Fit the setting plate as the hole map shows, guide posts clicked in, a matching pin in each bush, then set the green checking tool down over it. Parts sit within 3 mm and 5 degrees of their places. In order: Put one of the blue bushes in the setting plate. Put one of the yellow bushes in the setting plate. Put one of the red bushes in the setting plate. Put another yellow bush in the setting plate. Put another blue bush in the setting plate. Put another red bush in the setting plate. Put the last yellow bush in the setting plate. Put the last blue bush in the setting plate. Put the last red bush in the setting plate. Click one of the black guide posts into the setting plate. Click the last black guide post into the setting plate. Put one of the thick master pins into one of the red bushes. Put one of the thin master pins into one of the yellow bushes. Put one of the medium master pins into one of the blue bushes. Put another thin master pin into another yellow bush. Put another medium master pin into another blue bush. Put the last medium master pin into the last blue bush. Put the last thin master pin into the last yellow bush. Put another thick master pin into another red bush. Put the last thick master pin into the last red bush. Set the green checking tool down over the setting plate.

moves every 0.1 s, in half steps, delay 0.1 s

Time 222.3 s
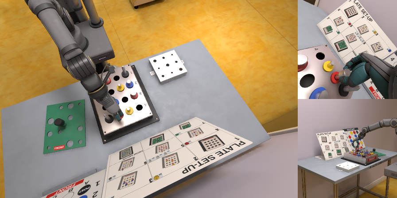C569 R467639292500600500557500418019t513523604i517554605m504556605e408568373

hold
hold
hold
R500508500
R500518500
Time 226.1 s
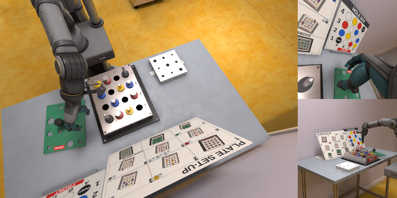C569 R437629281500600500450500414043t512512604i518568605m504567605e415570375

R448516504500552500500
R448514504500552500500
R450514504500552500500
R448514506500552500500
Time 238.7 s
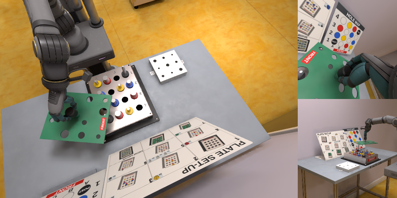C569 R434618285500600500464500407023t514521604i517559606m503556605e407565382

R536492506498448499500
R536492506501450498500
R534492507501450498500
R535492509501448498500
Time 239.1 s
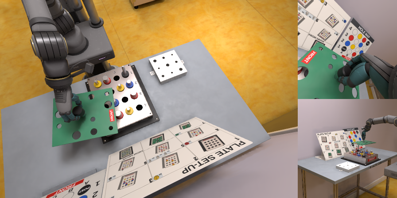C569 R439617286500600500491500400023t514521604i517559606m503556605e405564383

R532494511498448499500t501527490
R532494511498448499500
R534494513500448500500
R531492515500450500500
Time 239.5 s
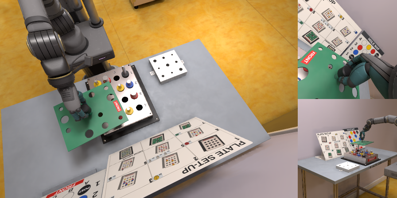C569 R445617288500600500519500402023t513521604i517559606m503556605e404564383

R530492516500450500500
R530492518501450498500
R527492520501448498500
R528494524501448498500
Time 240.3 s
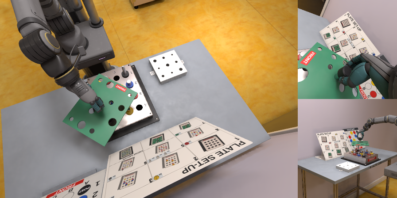C569 R455616294500600500568500427023t512521604i517559606m503556605e402564382

R520494534501448498500
R519494538500450500500
R518494540500450500500
R517492544500450500500
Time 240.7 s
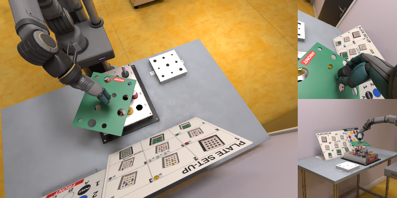C569 R458616299500600500586500449023t512521604i517559606m503556605e401564381

R516492546500448500500
R513494549501448498500
R511496550501450498500
R508502547500456500500
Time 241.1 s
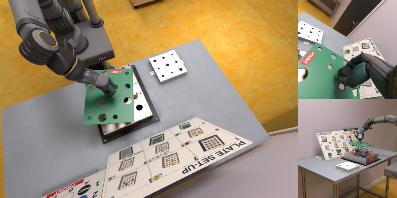C569 R461615306500600500597500474023t512521604i517559606m503556605e401564380

R507506542500464500500
R504512531500474500500
R503514522500482500500
R500512513
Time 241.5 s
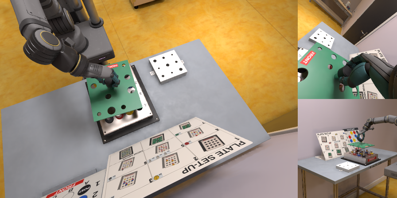C569 R463617313500600500600500496023t512521604i517559606m503556605e401564381

hold
R497500501502498501500
R498496499
hold
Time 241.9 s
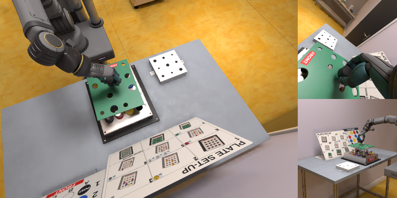C569 R463619314500600500600500500023t512521604i517559606m503556605e401564381

hold
hold
hold
hold
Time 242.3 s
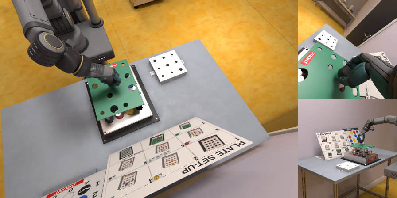C569 R463619314500600500600500501023t512521604i517559606m503556605e401564380

R498504499500496500500
R499512497500494500500
R499520497
R499522497500496500500
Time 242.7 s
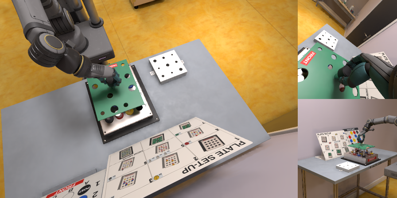C569 R463619314500600500600500502023t512521604i517559606m503556605e401565380

R498520499
R498518499
R498512499
hold
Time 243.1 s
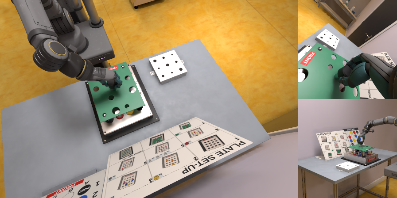C569 R463623314500600500600500504023t512521604i517559606m503556605e402565379

hold
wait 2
R498498499
R498502499
R498508499
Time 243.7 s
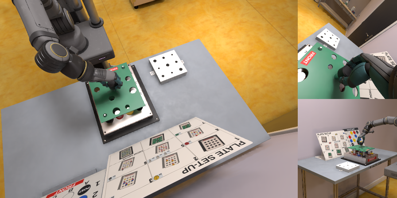C569 R463624314500600500600500504023t512521604i517559606m503556605e402565379

R498510499
R497510501
R497510501
R498510499
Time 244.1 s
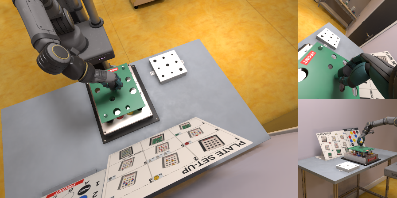C569 R463626314500600500600500504023t512521604i517559606m503556605e402565378

R498510499
R498510499
R498510499
R498510499
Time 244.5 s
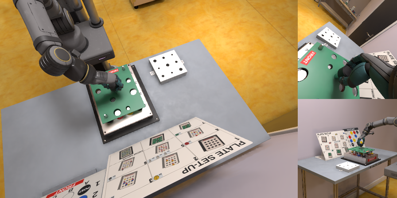C569 R463629314500600500600500504023t512521604i517559606m503556605e402565378

R498512499
R498512499
R500510500
R500510500
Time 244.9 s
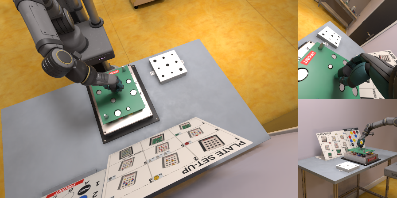C569 R463631314500600500600500504023t512521604i517559606m503556605e402566377

R499510502
R497510501
R498510499
R498510499
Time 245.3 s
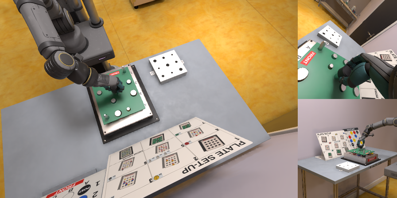C569 R463633314500600500600500504023t512521604i517559606m503556605e402566377

R498510499
R498508499
hold
hold
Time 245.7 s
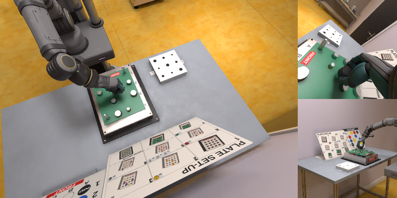C569 R463636314500600500600500504023t512521604i517559605m503556605e402566376

hold
R498502499t501521494i500484495m501494498
Rt500507499i500495499m500498500
Rt500499500i500501500m500501500
Ri499502500m500501500
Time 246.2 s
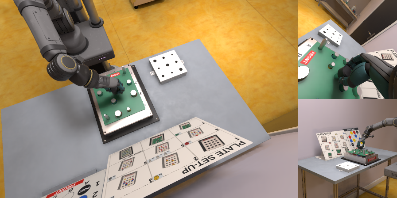C569 R463636314500600500600500504024t512520605i518559605m503556605e402566376

Rt500499500i499502500m500502500
R500502500t500498500i500502500m500502500
Rt500494500i500505500m500506500
Rt500491500i500508500m500510500
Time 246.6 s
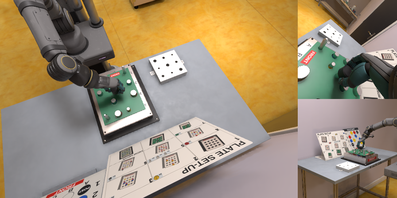C569 R463636314500600500600500504030t512518605i517562606m503559606e403566376

Rt500493500i500505500m500508500
Rt500497500
R498496499
R498484499
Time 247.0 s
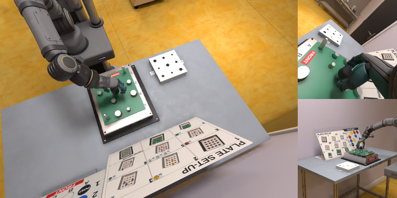C569 R463636314500600500600500504044t512511605i517568606m503568606e403566376

R498468499t501497500i500503500m501503500
R498454499t501491500i500508500m501509500
R496438499t500490500i500510500m500510500
R490416499
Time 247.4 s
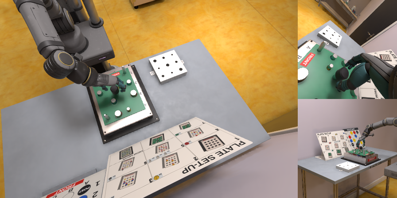C569 R463632314500600500600500504054t513506605i517573606m504573606e402566377

R477396499
R450390498
R428400495
R420422494
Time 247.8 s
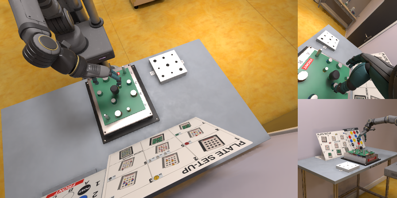C569 R459616314500600500600500504065t512501605i517578606m503578606e401564380

R425442496
R440462497
R457474496
R475486498
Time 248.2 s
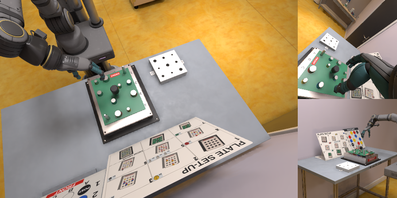C569 R447607314500600500600500504065t512501605i517578606m503578606e397563383

hold
R496498499
hold
hold
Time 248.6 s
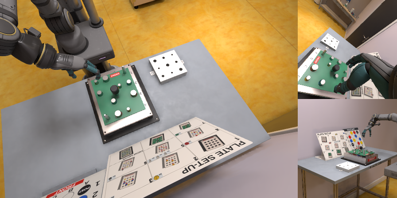C569 R445606314500600500600500504065t512501605i517578606m503578606e397563384

hold
hold
hold
hold
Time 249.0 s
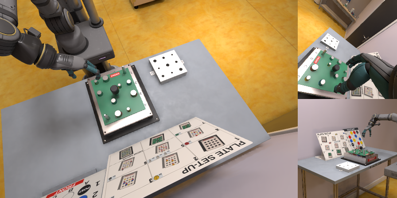C569 R445606314500600500600500504065t512501605i517578606m503578606e397563384

hold
hold
hold
hold
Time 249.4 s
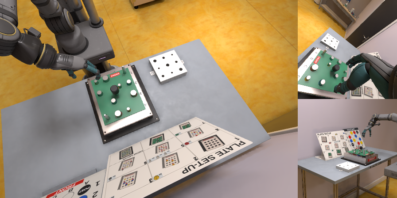C569 R445606314500600500600500504065t512501605i517578606m503578606e397563384

done
